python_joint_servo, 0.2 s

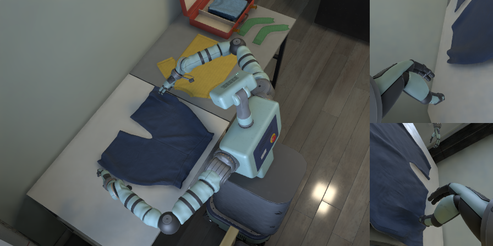R joints 89 64 -77 96 109 -35 -23, 611 -106 236, 31 11 -94, 28 94 20, 39, tips 12 14 104, 18 65 105, 4 65 105. L joints 21 90 -13 93 102 -30 -29, 586 497 243, 45 22 -87, -78 57 -27, 43, tips 13 -11 104, 18 -67 105, 3 -68 105. Torso joints 159. Base. Camera -219 842 1955, 31 -41 -86, -85 -53 -6
right.servo_j([1.554, 1.113, -1.344, 1.674, 1.911, -0.609, -0.404])
right.gripper.move(0.039)
right.move_thumb(0.012, 0.014, 0.104)
right.move_index(0.018, 0.065, 0.105)
right.move_middle(0.004, 0.065, 0.105)
left.servo_j([0.361, 1.571, -0.219, 1.615, 1.785, -0.520, -0.507])
left.gripper.move(0.043)
left.move_thumb(0.013, -0.011, 0.104)
left.move_index(0.018, -0.067, 0.105)
left.move_middle(0.003, -0.068, 0.105)
torso.move(0.159)
base.move(0.000, 0.000, 0.000)

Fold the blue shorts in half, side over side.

right.servo_j([1.552, 1.114, -1.343, 1.675, 1.911, -0.607, -0.406])
right.move_thumb(0.013, 0.013, 0.104)
right.move_middle(0.004, 0.066, 0.105)
left.servo_j([0.557, 1.357, -0.237, 1.525, 1.749, -0.749, -0.661])
left.gripper.move(0.044)
left.move_middle(0.003, -0.067, 0.105)
